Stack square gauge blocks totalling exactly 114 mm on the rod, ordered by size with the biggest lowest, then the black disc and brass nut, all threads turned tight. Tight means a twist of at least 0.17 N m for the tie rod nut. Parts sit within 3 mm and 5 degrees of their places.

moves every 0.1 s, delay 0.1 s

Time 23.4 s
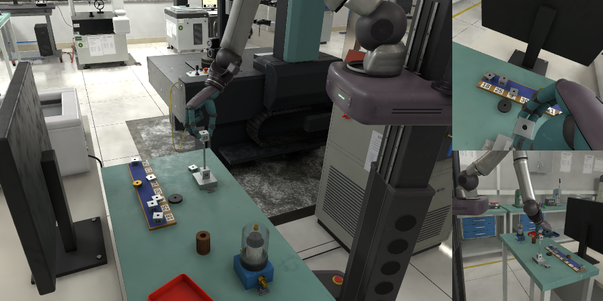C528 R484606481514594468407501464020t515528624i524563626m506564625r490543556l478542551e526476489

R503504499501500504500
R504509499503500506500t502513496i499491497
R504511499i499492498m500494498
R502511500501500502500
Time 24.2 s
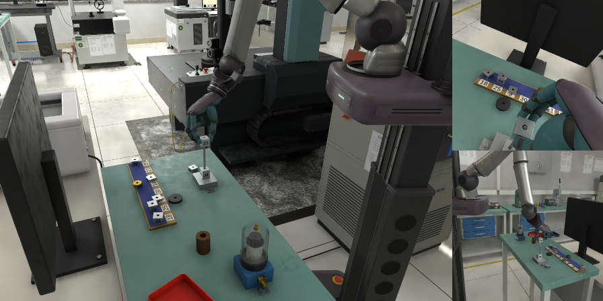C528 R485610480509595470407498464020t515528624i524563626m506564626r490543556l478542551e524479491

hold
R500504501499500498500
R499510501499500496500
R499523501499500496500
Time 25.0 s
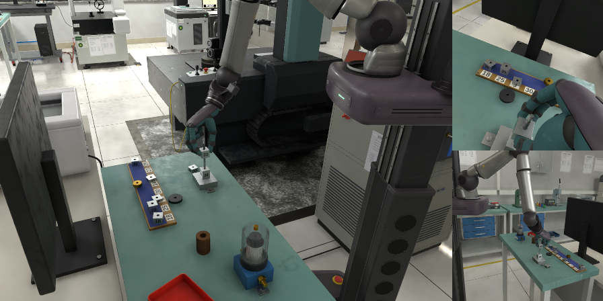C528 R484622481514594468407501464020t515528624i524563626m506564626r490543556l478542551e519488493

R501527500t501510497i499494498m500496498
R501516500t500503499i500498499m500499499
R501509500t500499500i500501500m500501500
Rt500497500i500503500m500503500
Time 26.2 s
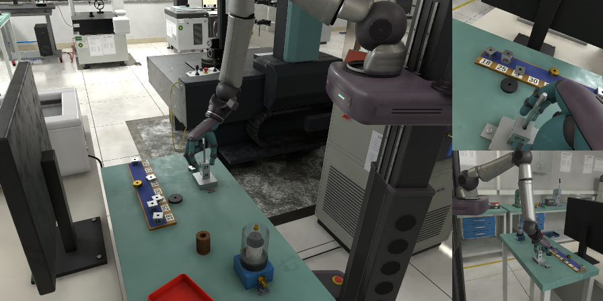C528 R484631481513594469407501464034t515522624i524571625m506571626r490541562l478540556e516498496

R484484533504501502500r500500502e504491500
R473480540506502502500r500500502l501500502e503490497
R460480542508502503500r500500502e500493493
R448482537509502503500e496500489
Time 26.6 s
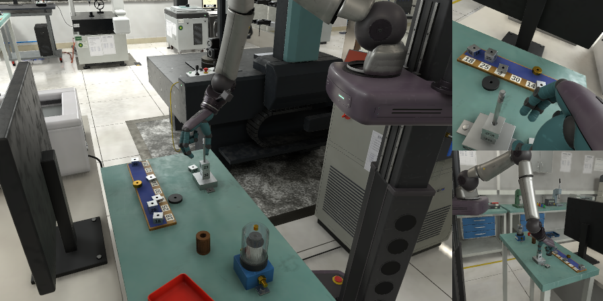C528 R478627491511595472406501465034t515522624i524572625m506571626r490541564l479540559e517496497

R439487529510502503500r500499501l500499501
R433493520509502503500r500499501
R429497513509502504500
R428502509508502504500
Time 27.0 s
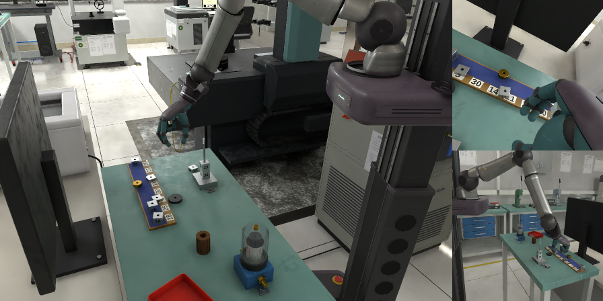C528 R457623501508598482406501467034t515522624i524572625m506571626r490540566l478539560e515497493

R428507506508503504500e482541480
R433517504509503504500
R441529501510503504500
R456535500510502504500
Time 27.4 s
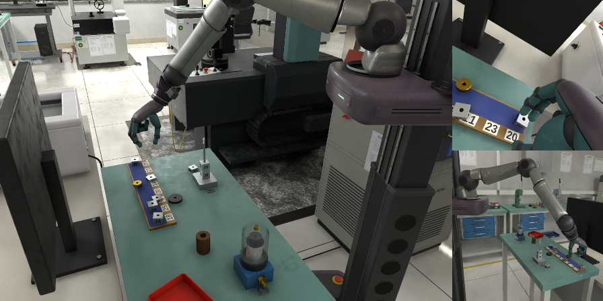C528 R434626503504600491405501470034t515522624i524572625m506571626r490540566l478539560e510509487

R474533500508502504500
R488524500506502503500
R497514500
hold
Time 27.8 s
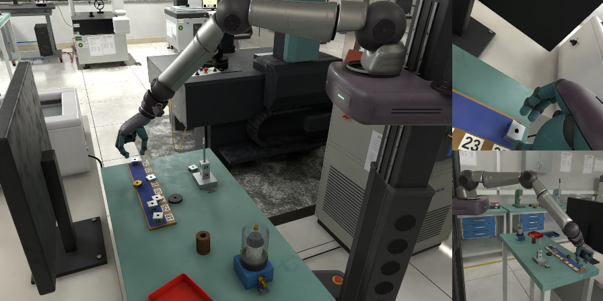C528 R425636503501600499404500472034t515522624i524572625m506571626r490540566l478539560e507524484

hold
hold
hold
R501504500
R501508500
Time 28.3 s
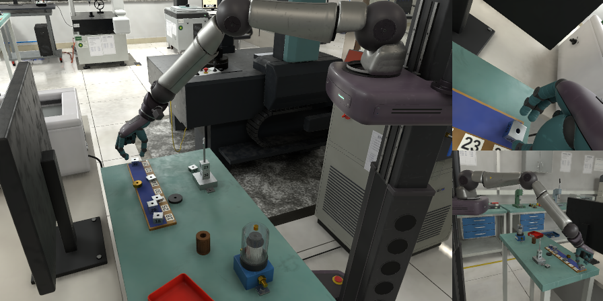C528 R424637503500600500404500472034t515522624i524572625m506571626r490540566l478539560e507525484

R502512500
R502512500t500505500i500495500m500495500
R502510500i500491500
R501506500i500496500m500495500
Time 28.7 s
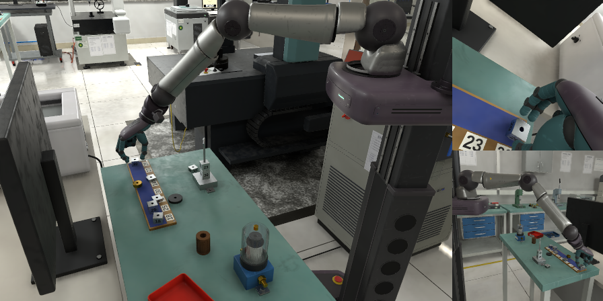C528 R424641503500600500404500472032t515523624i524571625m506570626r490540566l478539560e507528485

Rt500504500i500496500m500495500
Rt501500500i500501500m500499500
Rt501510498i499495499m500495498r500500499l501501499
R501499500t502520493i499490497m500491495r500500497l501500497
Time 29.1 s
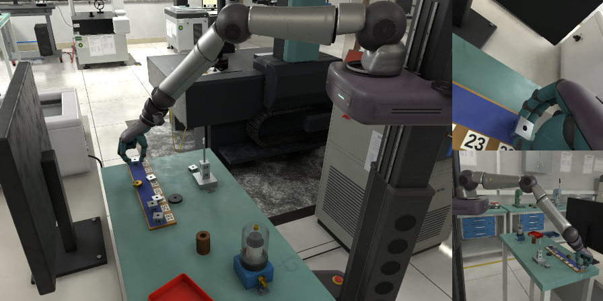C528 R424642503500600500404500472023t515527625i524565625m506565626r490540566l478539560e507530485

R501492500t502527490i498486496m499488494
R503482499m499488495r500500497l501500497
R511467495500498500500t502526491i498486496m499487495r500500497l501500497e500464494
R521454491500497500500t502525491e503445493
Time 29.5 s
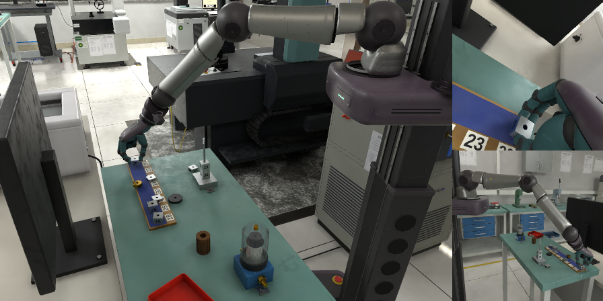C528 R425641504500600500404500472019t515530624i523564625m506564625r490540563l479539557e507528485

R535449485500496500500r500500497l500500498e508432494
R547449481500496500500t502524492i498487496m500488496r500501497l500500498e515425494
R555454477500496500500t502522492i498488496m500489496l500500498
R559457475t502521493i499489496m499490496r500501497l500501498
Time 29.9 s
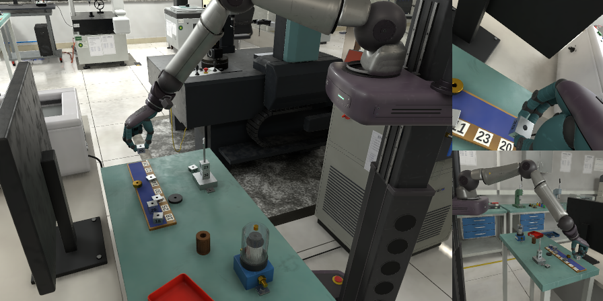C528 R433626500499600500405500469019t515529624i523564625m506564625r490540560l479539554e509508483

R561461474500497499500t501519494i499490497m499491496
R563463473499497499500t501518494r500501498l500501499
R564465474500497499500i499491497l500501499
R564467474500497499500t501517495m500492497r500501499
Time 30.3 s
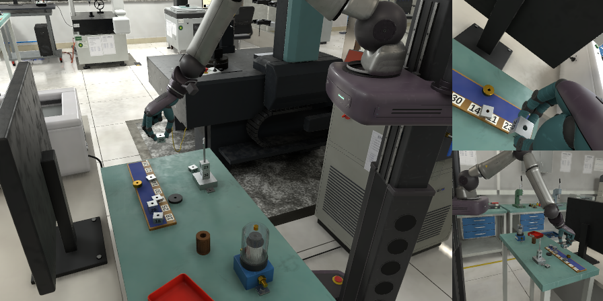C528 R452613492499600500406499466020t515529624i524564625m506564625r490541557l479540552e518486482

R563470474500497499500r499501499l500501499
R560474475500496499500t502518494l500501499
R549483480499496499500
R535492486500496500500
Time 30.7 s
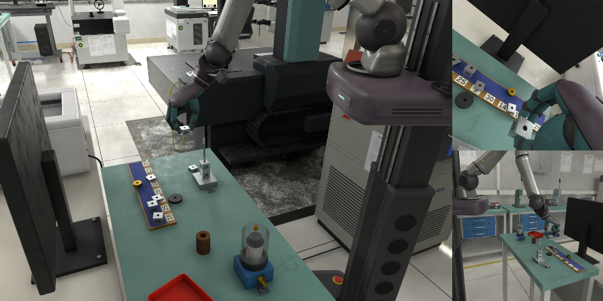C528 R472603484500600501407500463020t515529624i524563625m507564625r490542556l478541551e528471479

R520498492t502520494i498490497m499491496r500501500
Rm499490496
Rt502521493
hold
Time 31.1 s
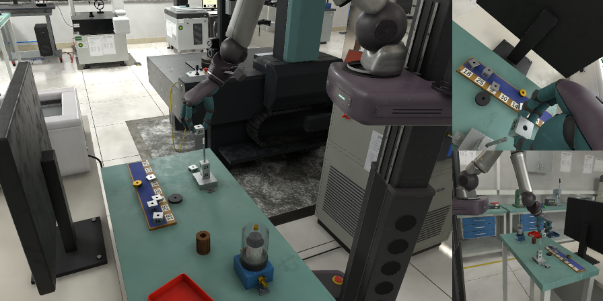C528 R481601480499600501408500460020t515529624i524564625m506564625r490543556l478542551e531467477

hold
R507500501499501500500
R511502501499502500500
R513506501
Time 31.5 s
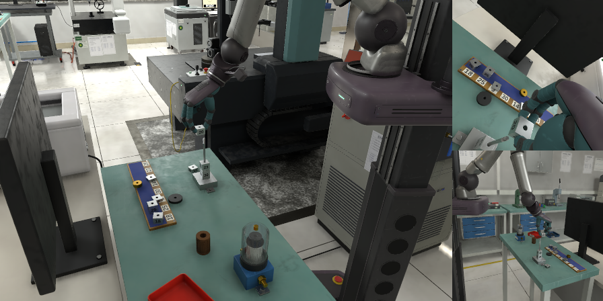C528 R482601480500600500408500460020t515529624i524564625m506564625r490543556l478542551e531467477

R510510500
R506511500
R502509501
R501506501
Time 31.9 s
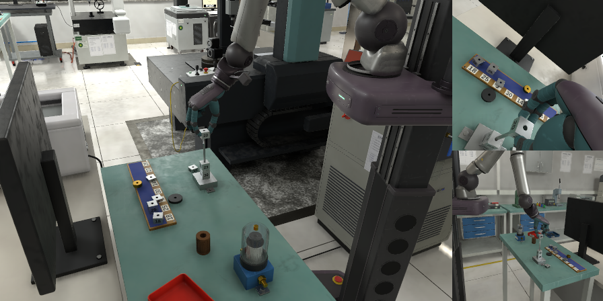C528 R485604480500600500408500461020t515529624i524564625m506564625r490543556l478542551e530469477

R501505500
hold
hold
hold
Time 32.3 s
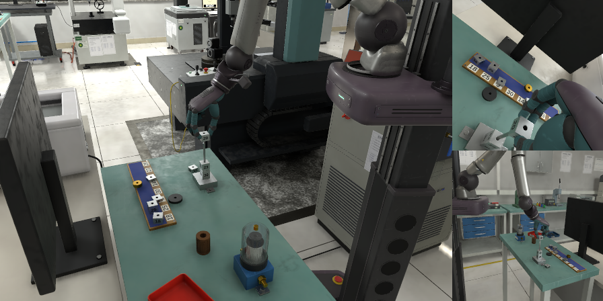C528 R485606480500600500408500461020t515529624i524564625m506564625r490543556l478542551e528471477

hold
R503504499500500503500
R505509499502500506500
R504512499
R503512500501500502500t502520494
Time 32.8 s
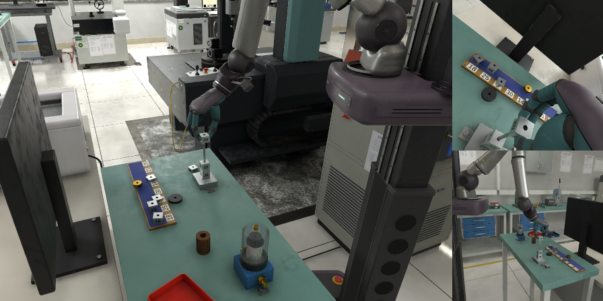C528 R485608480496600500408496461020t514529624i524564625m506564625r490543556l478542551e527472476

R502508501
hold
hold
Rt503518494
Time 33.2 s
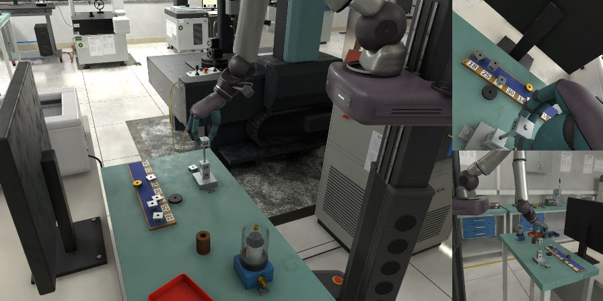C528 R485610480495600501408496461020t514530624i524564625m506565625r490543556l478542551e524475476

hold
hold
R501505501499501497500
R500513501499501496500
R500526501499500496500
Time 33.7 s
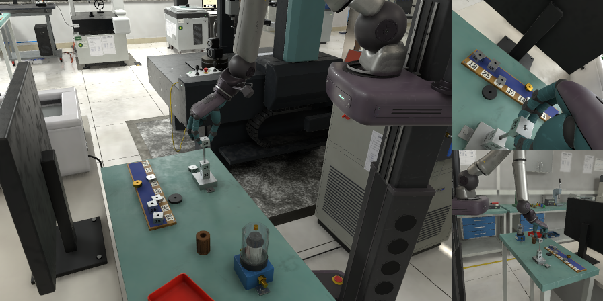C528 R485611480496600501408496461020t515529624i524564625m506565625r490543556l478542551e524475476

R500536501499500497500e477534499
R501536501e476536491
R501529501t502514496i499492498m500493497e481531490
R501518500t500505499i500497499m500498499
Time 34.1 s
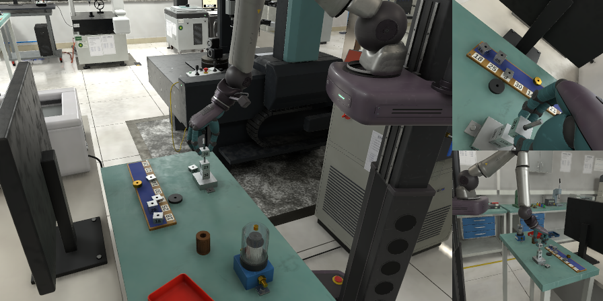C528 R485621480500600499408500462020t515529624i524564625m506564625r490543556l478542551e518484476

R501510500t500499500i500501500m500501500
Rt500497500i500503500m500503500
Rt500495500i500505500m500505500
Rt500495500i500506500m500506500r500498504l500499504
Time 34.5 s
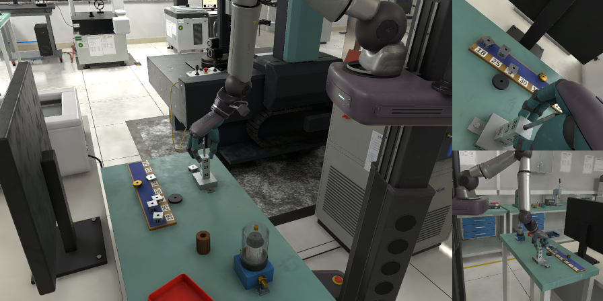C528 R485625480500600499408500462024t515527624i524566625m507566625r490543556l478542551e515489474

Ri500504500m500504500r500499503l500499503
Rr500498507l501498506
Rl500500503
R501495500r500500504l500501503
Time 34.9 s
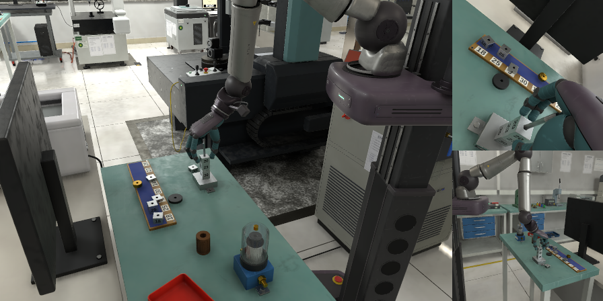C528 R485626480500600499408500462033t515523624i524571625m507571625r490541560l478540554e515489474

R501488500r500500502l500500502
R497478493500503500500r500500502
R490469481500506500500
R481468465500508500500r500500502l501500501e516472463
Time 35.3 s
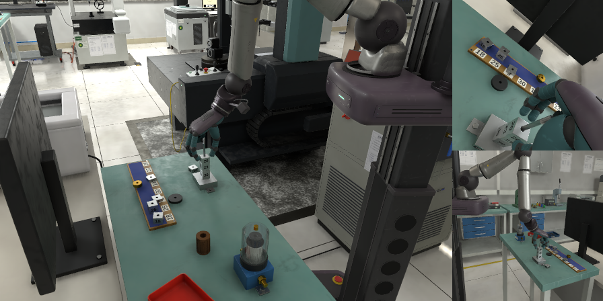C528 R485623480500600500407500462034t515522624i524571625m507571625r490541564l478540558e516486473

R474475452500508500500l501500501e514481447
R468485443500507500500e510494435
R465494438500507500500l500499501e508504435
R464501436501506500500e507512434
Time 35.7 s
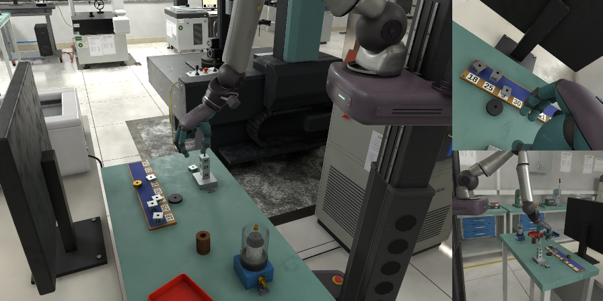C528 R477614467500600499404500471034t515522624i524571625m507571625r490541566l479540559e521479459

R465508437501507501500e506520438
R467518440500507501500e505531435
R470529444500509501500e505544432
R474540453500509500500e506558431
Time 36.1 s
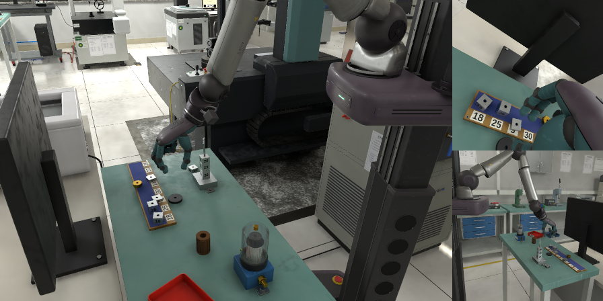C528 R465616446500600500402500478034t515522624i524571625m507571625r490541566l478539560e523485438

R480550464500509500500e508568435
R487550477500507501500e509568447
R494541488500505501500e509558461
R498527496500503501500e508540475
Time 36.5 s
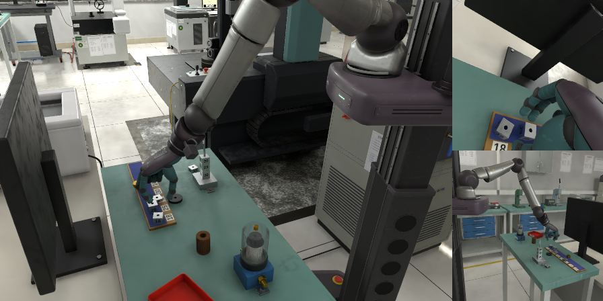C528 R459629433501600500401501487034t515522624i524571625m507571625r490541566l478539560e526504418

R500514499e505521487
Re503509494
hold
hold
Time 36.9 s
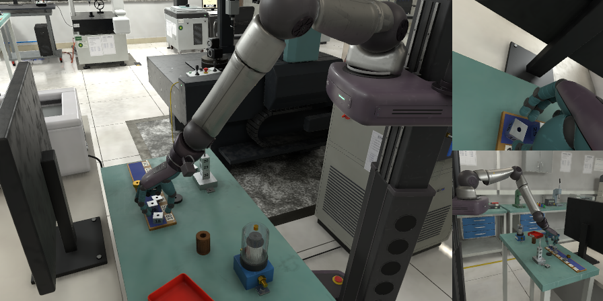C528 R457638430500600500400500490034t515522624i524571625m507571625r490541566l478539560e528514412

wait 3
R501499502
R501499503
hold
hold
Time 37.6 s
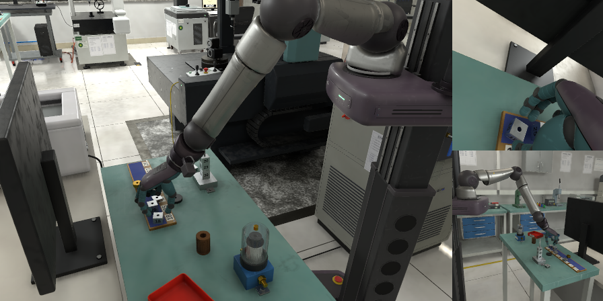C528 R457638431500600500400500490034t515522624i524571625m507571625r490541566l478539560e528514412

hold
hold
R501503501
R501506500
R501509500
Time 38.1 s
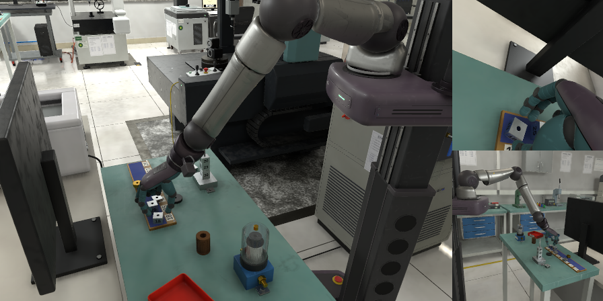C528 R457639431500600500400500490034t515522624i524571625m507571625r490541566l478539560e528514412

R500509500t500504500i500495500m500495500
R500508501
R500506501t500504500i500495500m500495500
R501503501t500504500i500495500m500495500e503508495
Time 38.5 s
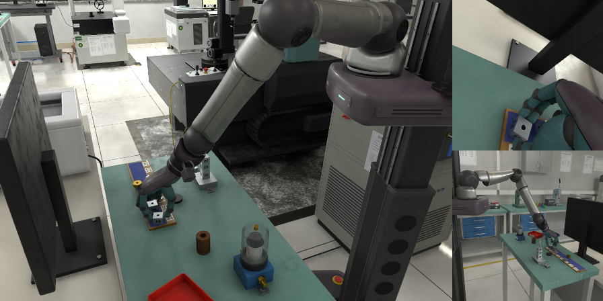C528 R457642431500600500400500490026t515525624i524567625m507567625r490541566l478539560e527517411

Rm500496500e503506495
Rt500501500
R501499501t501509498i499496499m499496498r500500499l501500499
R501492501t502520494i498491497m499492496r500500497l501500497
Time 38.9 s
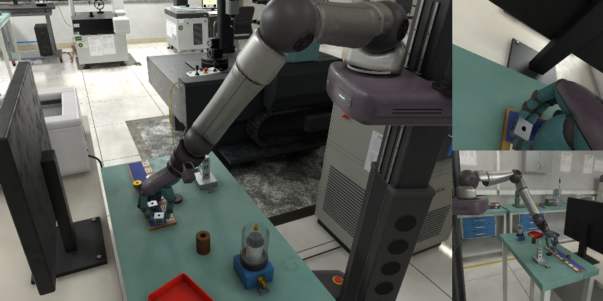C528 R457642431500600500400500490023t515526624i524564626m507564626r490541566l478539560e528519410

R501482501t503527490i498488495m499489494
R502465503500498500500t502525491m500489495r500500497
R504450508500496500500t502526491i499487496m500488496r500500497l501501497
R510442519500493500500i498486496m500487495
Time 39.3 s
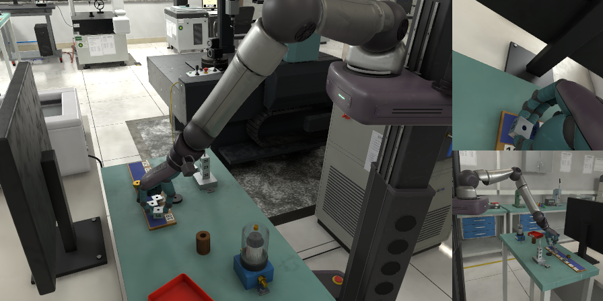C528 R457636431500600500401500489019t515529624i523564625m506564625r490540563l479539557e529515410

R517442532500492500500m499487495r500500497
R524448544500491500500t502524492i498487496m499488495r500500497l500500498
R528453550500492500500t502521493i499489497m499489496l500500498
R530458555500493500500t502519494i499490497m499491496r500501497l500500498e499461531
